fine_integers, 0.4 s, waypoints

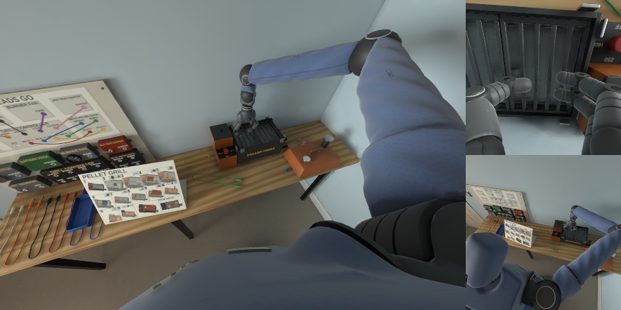R 813 -278 151, -1 0 -100, -6 100 0, 36, tips 0 -30 158, 15 29 160, -15 29 160. Base. Head -14 52. Camera 132 -26 847, 60 -15 -79, -25 -97 0
81309,-27782,15078,889,-31303,-67,3610,0,-2993,15841,1517,2880,15996,-1517,2853,16030,0,0,0,-2507,9010

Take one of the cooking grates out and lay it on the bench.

81373,-27803,11973,1026,-31414,-29,3612,0,-3013,15846,1517,2839,15980,-1517,2862,16021,-2,-5,-1,-2510,9007
